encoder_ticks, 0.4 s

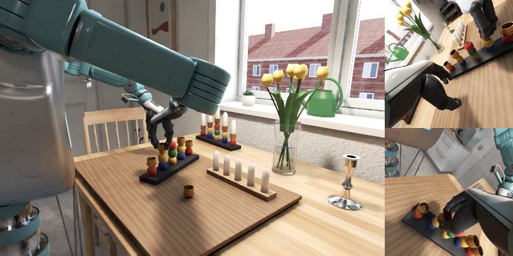R joints 72 24 -80 88 97 -65 -55, 431 -12 131, 0 0 -100, -34 94 0, 23, tips 15 26 124, 24 64 125, 7 64 126. L joints 83 48 -98 99 75 -37 5, 520 160 124, 0 0 -100, -64 76 0, 52, tips 15 -13 124, 24 -80 126, 6 -80 125. Torso joints 303. Base. Camera 19 -706 374, 60 77 -23, 79 -62 0
2869,2322,1141,3048,3149,1306,1424,23,15,26,124,24,64,125,7,64,126,2996,2593,937,3169,2897,1631,2104,52,15,-13,124,24,-80,126,6,-80,125,303,0,0,2048

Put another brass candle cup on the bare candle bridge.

2854,2355,1133,3112,3063,1382,1594,8,15,31,123,24,62,125,7,62,125,2996,2593,937,3168,2897,1631,2104,52,15,-13,124,24,-81,125,7,-80,125,303,0,0,2048
